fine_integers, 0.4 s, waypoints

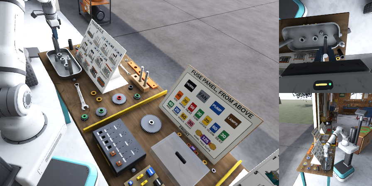R 673 182 173, 0 1 -100, 70 71 1, 15. Base. Camera -259 -441 774, 70 2 -71, 16 -98 13
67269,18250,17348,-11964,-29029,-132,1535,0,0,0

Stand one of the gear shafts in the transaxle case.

67126,18459,15129,-11959,-29024,-122,10,-2,4,-5
